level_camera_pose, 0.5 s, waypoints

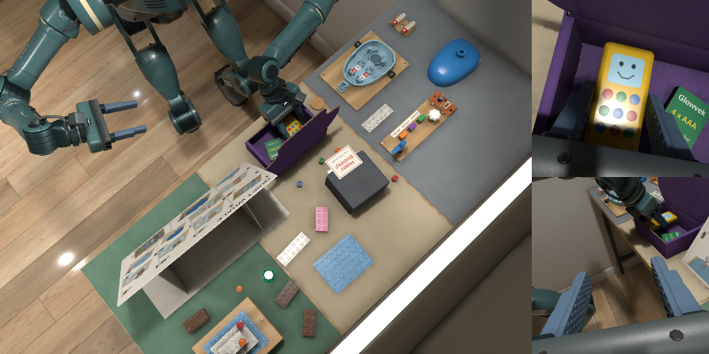R -359 965 428, 86 35 37, 39 0 -92, 58. L 17 1150 464, 37 84 -40, -74 0 -67, 49. Base. Camera 1190, -5 96 27, 100 5 0
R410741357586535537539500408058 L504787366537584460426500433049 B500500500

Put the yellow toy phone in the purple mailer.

R432742351570564532544498410036 L504792366537584460426500433064
